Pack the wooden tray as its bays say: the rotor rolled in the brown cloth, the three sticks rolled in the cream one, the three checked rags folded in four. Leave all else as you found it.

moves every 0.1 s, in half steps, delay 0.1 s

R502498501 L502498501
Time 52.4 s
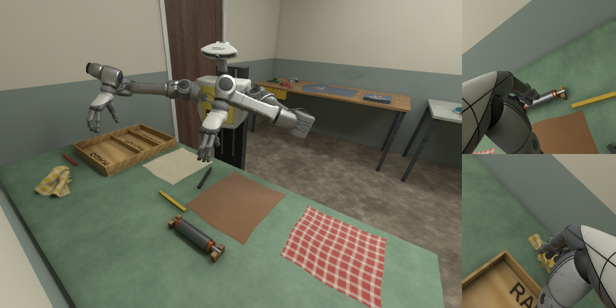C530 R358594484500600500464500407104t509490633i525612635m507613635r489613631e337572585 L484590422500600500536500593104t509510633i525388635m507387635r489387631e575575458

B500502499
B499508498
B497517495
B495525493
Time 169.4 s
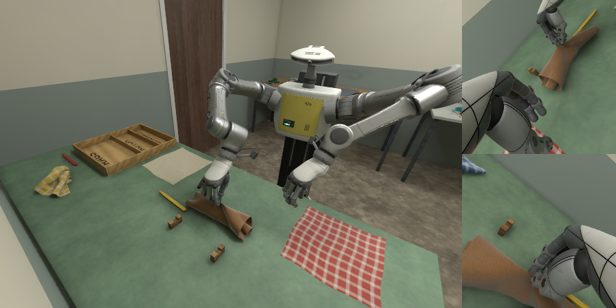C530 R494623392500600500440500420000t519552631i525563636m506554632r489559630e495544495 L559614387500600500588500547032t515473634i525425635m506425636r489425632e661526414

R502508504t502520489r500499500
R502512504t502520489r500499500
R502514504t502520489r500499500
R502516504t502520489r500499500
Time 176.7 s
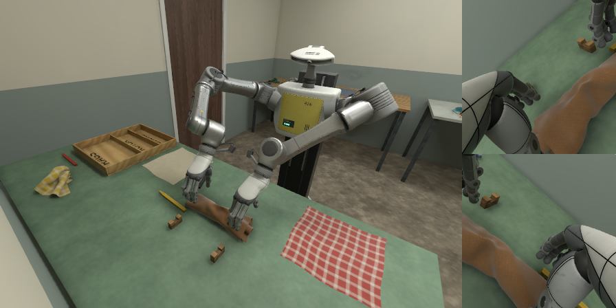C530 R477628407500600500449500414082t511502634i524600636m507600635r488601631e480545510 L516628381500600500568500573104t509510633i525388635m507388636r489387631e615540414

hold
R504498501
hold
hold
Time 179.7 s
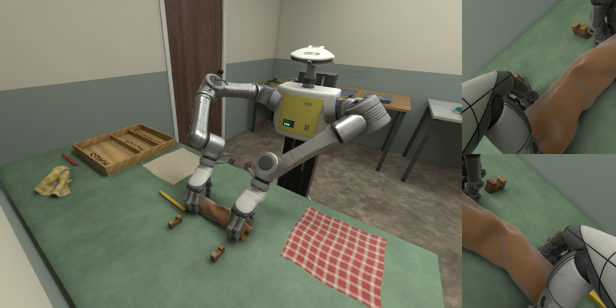C530 R477641406500600500449500414071t511505634i525593636m507592636r489592631e481552507 L514641380500600500568500573088t510502634i525399636m507396635r489397631e611549413

Rt500502500i500496500r500497500 L500498500t501497500m500505500r500504500
R502498501t500502500i500496500m500496500r500496500 L500498500t501497500m500505500r500504500
Rt500502500i500496500 L498498499t501497500m500505500r500504500
R500498500i500495500m500497500r500496500 Lt501495500m500505500r500504500
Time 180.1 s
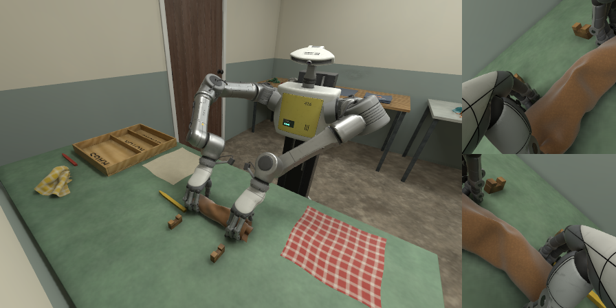C530 R476641406500600500449500414061t512511635i525588636m507587636r489588631e481552507 L514641380500600500568500573087t511498634i525388635m507402635r489403631e611550413

Rt501503500m500497500 L501498498m500505500r500504500
Rt501504500i500496500m500496500r500496500 L501500498t501496500m500505500r500504500
R503500500 L498500499t501496500m500504500r500504500
Rt501504500i500496500m500497500r500496500 L498498499t501495500m500505500r500505500
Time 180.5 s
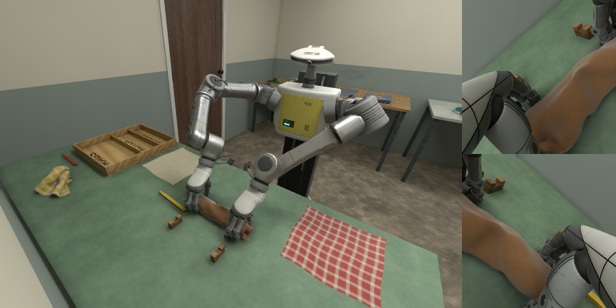C530 R476641406500600500449500414053t513515634i525584636m507583636r489584631e481553507 L513641379500600500568500573079t511493634i525388635m507409635r489408631e610550413

R502498501t501505500i500496500m500497500 Lm500504500r500504500
Rt501505500i500495500m500496500r500496500 L501498498t501495500m500505500r500505500
R502498501t501505500 L500498500m500504500r500504500
Rt500506499i500494499m500498499r500496500 L498498499t501495500m500505500r500504500
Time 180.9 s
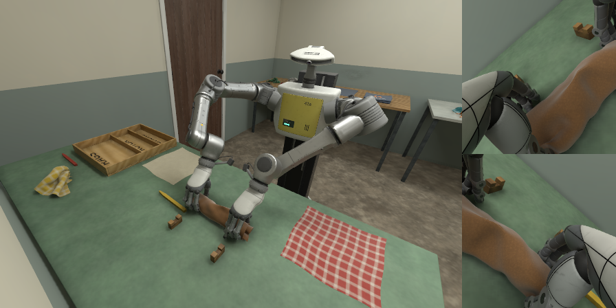C530 R476641405500600500449500414044t514520634i525581636m507579636r489580631e481553506 L513641378500600500568500573071t512488634i525388635m507414636r489414631e610550413

R502498501t501518496i499487497m500494498r500494500 Lm500504500r500504500
R502498501t503528492i499482496m500491498r500494500 L501498498t501497500
R502498501t502524493i499484496m500492498r500495500 Lt500497500
Rt500511497i500492498m500495499r500495500 L502498501
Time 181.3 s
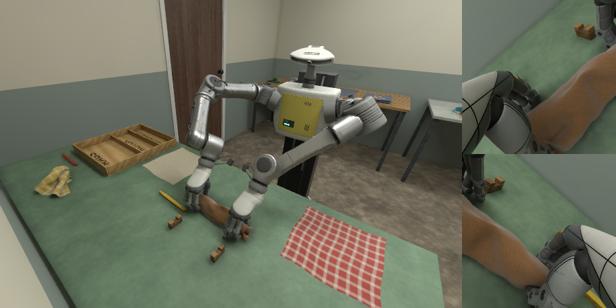C530 R476641405500600500449500414018t517537631i524570634m507572634r489573631e481553506 L512641378500600500568500573064t513483634i525388635m507419636r489419631e609551413

Rt499502500i500495499m500498500r500495500 Lt500497500
Rt499500501i500496500m500499501 Lt500497500m500502500r500502500
Rt498497501i500499500m500501501r500499500 Lm500503500r500503500
Rt498494502i500501501m500502502r500503500 Lt500497500m500504500r500504500
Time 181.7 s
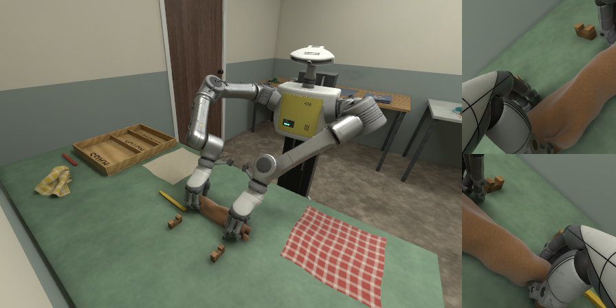C530 R476641405500600500448500414012t517540632i524567634m507568633r489567631e481553506 L512641378500600500568500573060t513480634i525388635m507420636r489420631e609551413

Rt498492502i501504501m500503501r500505500 Lm500504500r500504500
Rt499495502i501502501m500500501r500502500 Lt501496500m500504500r500504500
Rt500501500i500499500r500497500 Lm500504500r500504500
Rt501508498i500496499m500498499r500494500
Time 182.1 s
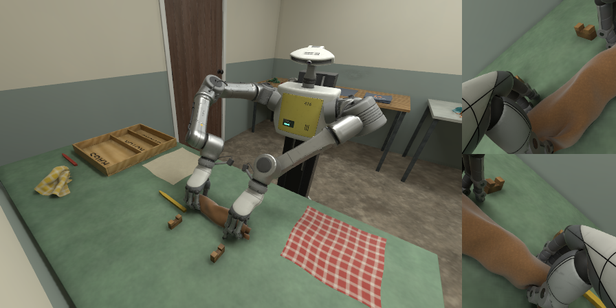C530 R476641405500600500449500414022t515532634i525570635m507571635r489571631e481553506 L512641378500600500568500573055t514478634i525388635m506425636r489425631e609551413

Rt501511497i500494499m500497499r500495500 Lt500497500
Rt501510497m500497499 Lm500502500r500502500
Rt501515495i499491497m500496499 Lt500497500m500503500r500503500
Rt502521492i498487495m500494498r500499500 Lt501495500m500504500r500504500
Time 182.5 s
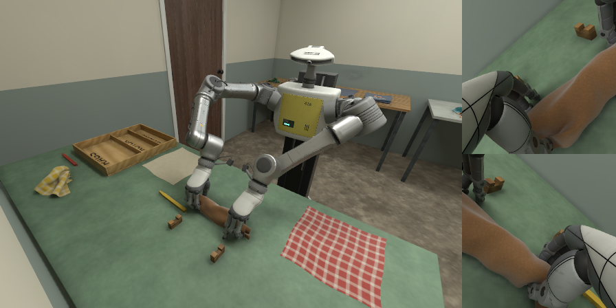C530 R476641405500600500448500414013t517538633i525568635m507567634r489565631e481553506 L512641378500600500568500573051t514475634i525388635m506428636r489428631e609551413

Rt502523491i498486495m500494498 Lt501492500m500504500r500504500
Rt501520491i499487495r500499500 Lt500494498i500504501m500502499r500485500
Rt501518492i499487496m499495498r500498500 Lt501483495i500512503m500506498r500485500
Rt501517493i499488496 Lt503473490i499519503m500509496
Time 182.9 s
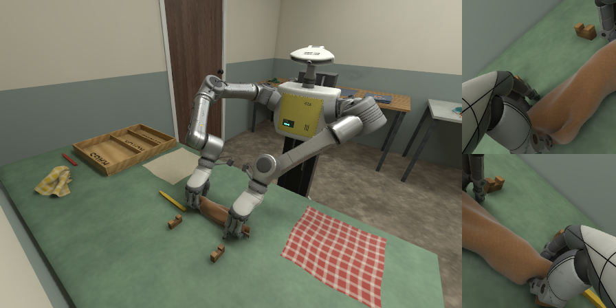C530 R476641405500600500448500414004t518545631i524565634m507565634r489564632e481553506 L512641378500600500568500573043t515470634i525390635m506432635r489428632e609551413

Rt501515494i499489497r500498500 Lt502474490i499517502m500509497
Rt501517493i499487496m500494498r500498500 Lt501479492r500501500
Rt501520491i499485495m500493498 Lt501483493i500507500m499510496
Rt502520491 Lt501483493r500502500
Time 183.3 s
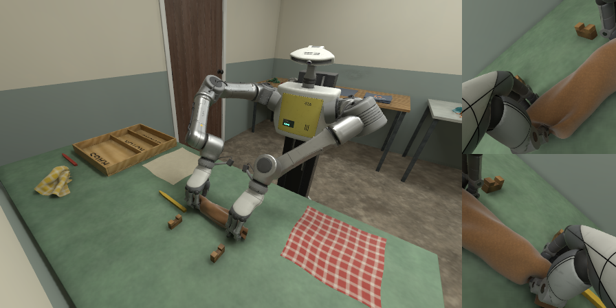C530 R475641405499600500448500414004t518545631i524565634m506564634r489563632e481553506 L512641377500600500568500573022t518457631i524406638m507433635r489417631e610551413

Rt501519492r500498499 Lt501483493i500506500m499511496
Rt502520491 Lt501483493m499512496r500501500
Rt502522490i499484494m500493497 Lt501482492i500505499r500501500
Rt502522490 Lt501482492i500505499r500502500
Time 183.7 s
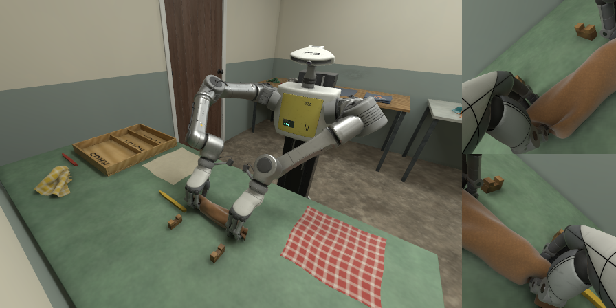C530 R475641405500600500448500415003t518545632i524564634m506564634r489562631e481553506 L512641377499600500568500573020t518456631i524409638m506433636r489419631e610551413

Rt502522490 Lt501482492i500505499m500513495
Rt502522490r500498500 Lt501481492i500505500m500514495r500502500
Rt502522490m500492497 Lt501481492i500505500r500502500
Rt502522490 Lt501481492m499515495r500502500
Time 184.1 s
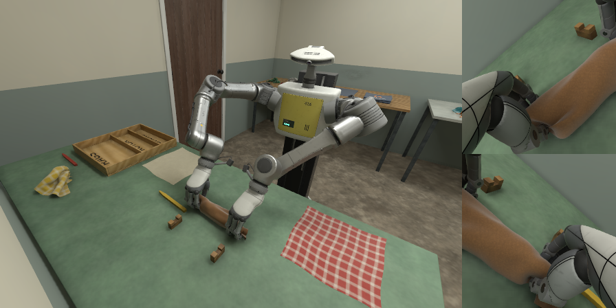C530 R475641405500600500448500415003t518545632i524564634m506564634r489562632e481553506 L512641377500600500568500573016t518455631i524412637m507434637r489421631e610551413

Rt502522490 Lt501481491i500504499m499515494r500502500
Rt502523490 Lt502475490i500508497m499521493r500505500
Rt502523490 Lt502475490i500507498r500507500
Rt502523489 Lt502475490
Rt502523489 Lt503473488i500505499m497520492r500505500
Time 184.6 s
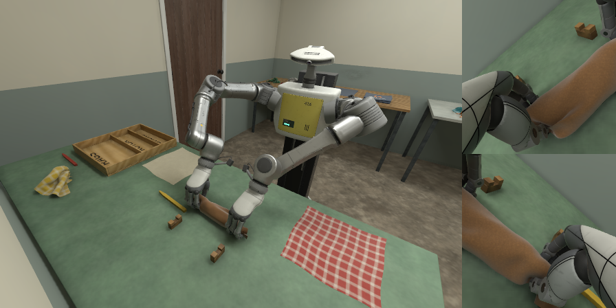C530 R475641405499600500448500415003t518545632i524564634m507564634r489561632e481553506 L512641377500600500568500573012t518455632i524418635m508436638r489426632e610551413

Rt502523489m499492497 Lt503472487i500506499m497520492r500505500
Rt502523489 Lt503472487m498521492
Rt502523489 Lt503472487i500505499r500504499
Rt502523489 Lt503471486r500503499
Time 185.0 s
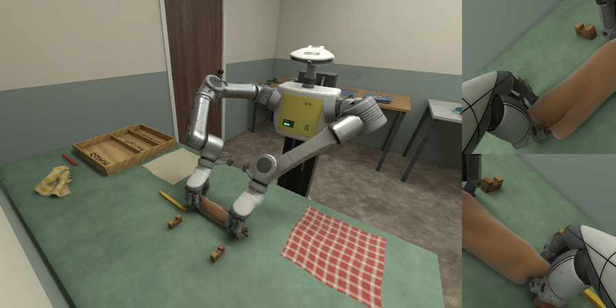C530 R475641405499600500448500415003t518545632i524564634m506564635r489561632e481553506 L512641377500600500568500573008t518454633i524421635m503440638r489431632e610551413

Rt502523489 Lt503471486i500504499
Rt502523489i498484494 Lt503470486r501502500
R507494500t502523489 L502498504t503470486
R507490500t502523489 L502494504t503470486
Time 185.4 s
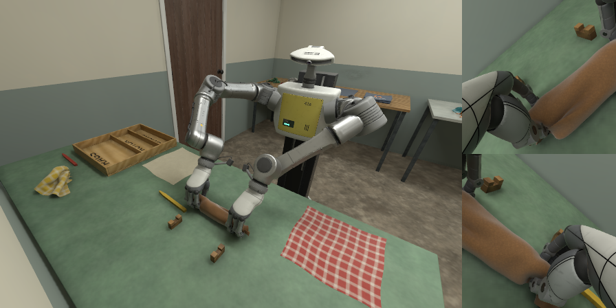C530 R475641405499600500448500415003t518545632i524564634m506564635r489561632e481553506 L512641377500600500568500573007t518454633i523422634m501441638r487433632e610551413

R504488501t502523489 L500490503t503470486i500505499
R504484501t502523489 L500488503t503470486
R506482502t502523489 L500484503t504470486
R506478502t502523489i499484494r500498500 L500480503t504470485r501503499
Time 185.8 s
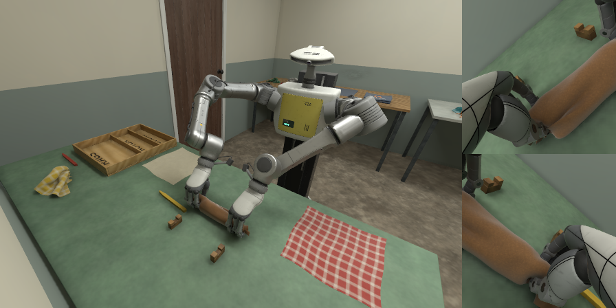C530 R475641405500600500448500414003t518545632i523564635m506563635r489561632e481553507 L512640378500600501568499573007t518454634i523422634m501441638r487432632e610550413

R506476502t502523489 L500476503t504470485
R506476502t502523489 L500474503t504470485
R506476502t502524489 L499472504t504470485e490490507
R506474502t502524489r500499499 L499472504t504470485e491488508
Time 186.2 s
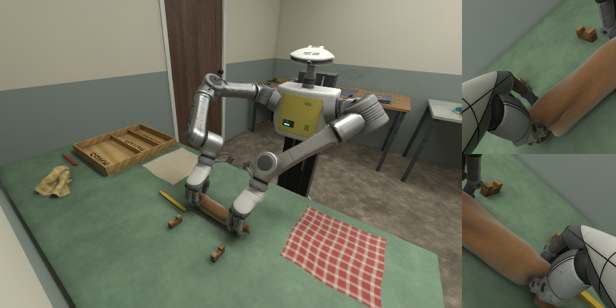C530 R476638405500600500448500415003t518544632i523564635m506563635r489560632e481551507 L513638377500600501568499573007t518453634i523421634m501440639r487432632e610549413

R505472504t502524489m500492497 L501472506t504470485e492488507
R506474505t502524489i499483494 L501472506t504470485
R508478503t502524489r500498500 Lt504470485
R506486502t502524489 Lt504470485
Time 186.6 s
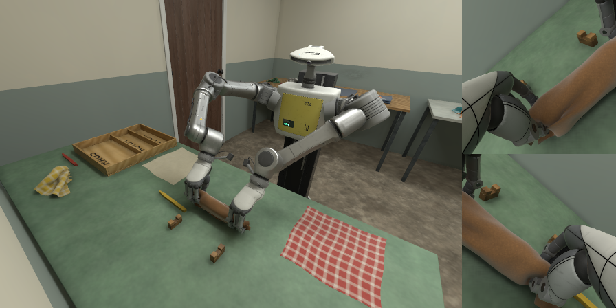C530 R476635406500600500448500415003t518545632i523564635m507563635r489560632e481549508 L513635378500600501568499573007t518453634i523421634m501440639r487432632e611545414

Rt502525488m499491496 L500488503t504470485
Rt502525488 Lt504470485
Rt502525488 Lt504470485
Rt502525488 Lt504470485
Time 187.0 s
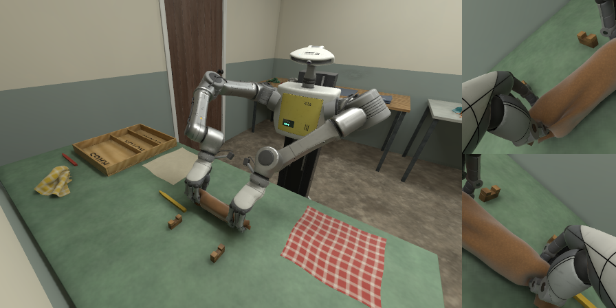C530 R476634406500600500448500415003t518544633i524563635m506563635r489559632e481549508 L513634378500600501568499573006t518453634i523422634m501441639r487433632e611545414

Rt503525488 Lt504470485
R506486502t503525488 L499486504t504470485
R508476509t503525488 L503474510t504470485
R511462516t503525488 L505462516t504470485
R513456520t503525488 L506454522t504470485
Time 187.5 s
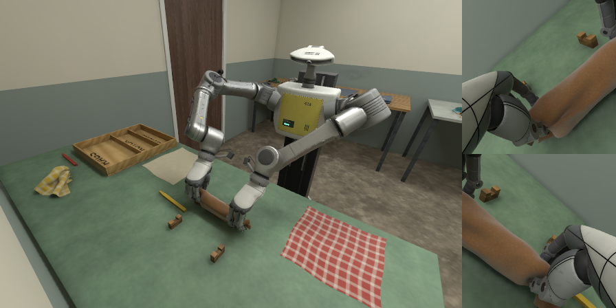C530 R476633406500600500448500415003t518544633i524563635m506563635r489559632e480548509 L513633378500600501568499573006t518453634i523422634m501441639r487433632e611544414

R513456523t503525488 L507456523t504470485
R513462523t503525488 L506460525t504470485
R510468523t503525488 L506466525t504470485
R512472524t503525488e497484513 L505470526t504470485
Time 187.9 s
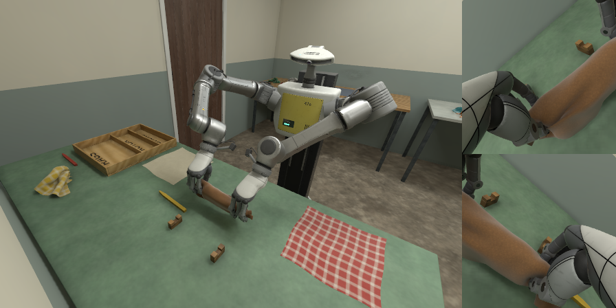C530 R477626410499600500448500415003t518544633i524563635m506563635r489559632e479542513 L515627383500600500568500573006t518453634i523422634m501441639r487433632e614539415

R513474525t503525488e497484513 L505472526t504470485
R512478527t503525488e496486515 L505476529t504470485
R511478529t503525488e495488516 L504478531t504470485
R510480530t503525488e494490518 L504478531t504470485
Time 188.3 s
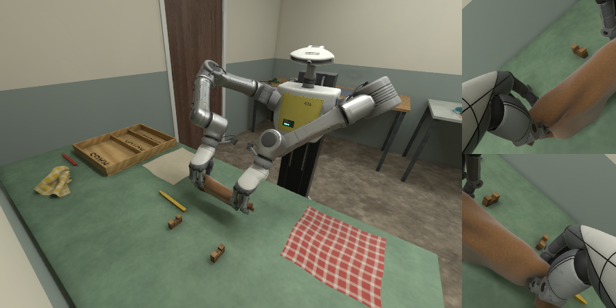C530 R479623415500600500448500415003t518544633i524563635m506563635r489559632e479538517 L516623388500600501568500573006t518453634i523422634m501441639r487433632e616535415

R508482532t503525488e493490520 L504480534t504470485
R510482533t503525488 L503482535t504470485
R509482535t503525488 L503482535t504470485
R508484536t503525488 L502482537t504470485e491486511
